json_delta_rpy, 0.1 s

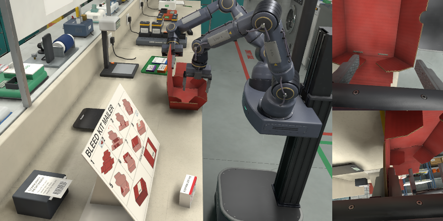R 566 -72 141, -3 78 -63, -100 1 6, 2. L 436 105 107, 4 -11 -99, -100 -1 -4, 99. Base. Camera 471 1431 744, 7 -86 -50, -100 -9 3

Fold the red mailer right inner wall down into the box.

{"right": {"position": {"x": 0.0, "y": 0.5, "z": 0.0}, "grip": 0.00}, "left": {"position": {"x": 1.9, "y": 2.7, "z": 0.2}, "rotation": {"roll": -0.6, "pitch": -0.4, "yaw": 0.0}, "grip": 0.88}}
